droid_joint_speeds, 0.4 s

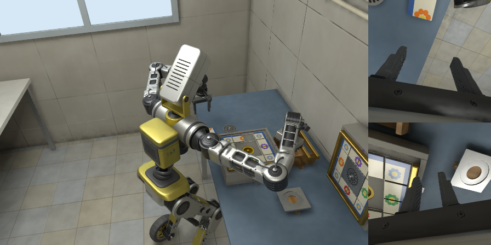R joints 101 84 -87 112 97 -103 32, 353 -397 162, 0 0 -100, -5 -100 0, 28. L joints 101 53 -95 126 98 -90 -43, 348 184 122, 0 1 -100, -91 42 1, 74. Torso joints 321. Base. Camera -584 -933 1161, 46 65 -61, 78 -62 -8

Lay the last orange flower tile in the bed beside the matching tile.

[0.00, 0.00, 0.00, 0.00, 0.00, 0.00, 0.00, 0.74, -0.33, -0.52, -0.15, -0.11, -0.38, 0.26, 0.40, 0.33, 0.000, 0.000, 0.000, 0.000]
